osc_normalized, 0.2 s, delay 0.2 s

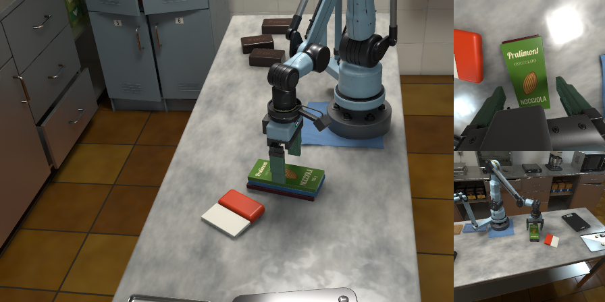R 270 128 961, 1 0 -100, -73 -68 0, 94. Camera 739 1073 1757, -27 -77 -58, -91 40 -9

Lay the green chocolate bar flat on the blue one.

[0.000, 0.000, 0.139, 0.000, 0.000, 0.000, -1.00]
